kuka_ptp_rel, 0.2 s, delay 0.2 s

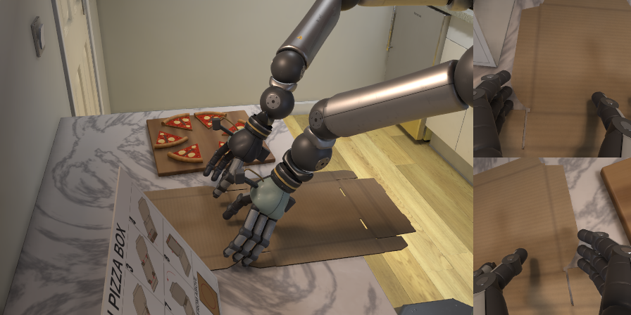R joints 90 20 -118 75 -37 -20 -120, 750 -104 37, 59 9 -80, -7 -98 -17, 69, tips 0 -44 145, 23 43 146, 0 43 146, -23 44 146. L joints 92 11 -126 74 -39 -24 -116, 740 73 30, 63 -1 -78, 0 -100 1, 112, tips 0 66 145, 23 -64 147, 0 -64 147, -23 -64 147. Torso joints 782. Base. Camera 872 828 667, -15 -85 -51, -99 17 1

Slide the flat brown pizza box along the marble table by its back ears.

R: PTP_REL {A1 0.91, A2 1.42, A3 0.28, A4 3.72, A5 -1.27, A6 -1.61, A7 1.43}
R: GRIP(37.4)
R: SET_thumb({thumb_x 0.0, thumb_y 18.8, thumb_z -4.1})
R: SET_index({index_x 0.0, index_y -10.3, index_z -1.5})
R: SET_middle({middle_x 0.0, middle_y -10.3, middle_z -1.5})
R: SET_ring({ring_x 0.0, ring_y -10.6, ring_z -1.6})
L: PTP_REL {A1 1.07, A2 1.08, A3 0.51, A4 3.75, A5 -1.70, A6 -1.57, A7 1.87}
L: GRIP(86.7)
L: SET_thumb({thumb_x 0.0, thumb_y -4.9, thumb_z 0.1})
L: SET_index({index_x 0.0, index_y 7.2, index_z 0.0})
L: SET_middle({middle_x 0.0, middle_y 7.2, middle_z 0.0})
L: SET_ring({ring_x 0.0, ring_y 6.7, ring_z 0.0})
SET_base({forward -0.3, left -0.1, turn_left 0.02})
